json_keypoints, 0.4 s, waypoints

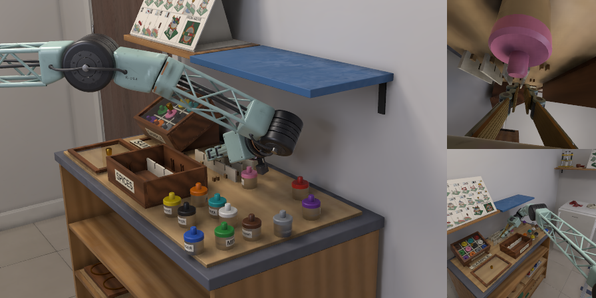R 919 -314 885, -1 91 -41, -100 0 0, 16. Base. Camera 58 -1771 1480, 49 81 -33, 85 -53 -4
{"arm": {"points": [919.9, -423.6, 933.5, 937.2, -313.8, 884.8, 901.2, -314.0, 884.9]}, "base": [0.0, 0.0, 0.000]}

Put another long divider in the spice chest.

{"arm": {"points": [919.8, -423.7, 925.3, 937.2, -313.8, 876.8, 901.2, -314.0, 876.8]}, "base": [0.0, -0.2, 0.000]}
